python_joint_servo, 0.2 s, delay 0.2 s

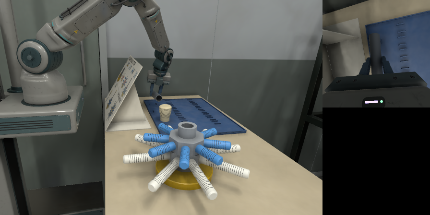R joints 16 49 43 106 -21 37 -51, 524 205 89, -9 31 -95, 99 -8 -12, 32. Torso joints 608. Base. Camera 271 -851 391, 25 91 -33, 97 -25 4
arm.servo_j([0.281, 0.850, 0.755, 1.845, -0.359, 0.638, -0.898])
arm.gripper.move(0.032)
torso.move(0.608)
base.move(0.000, 0.000, 0.000)

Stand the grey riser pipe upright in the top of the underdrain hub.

arm.servo_j([0.276, 0.620, 0.638, 1.863, -0.396, 0.902, -0.806])
arm.gripper.move(0.000)
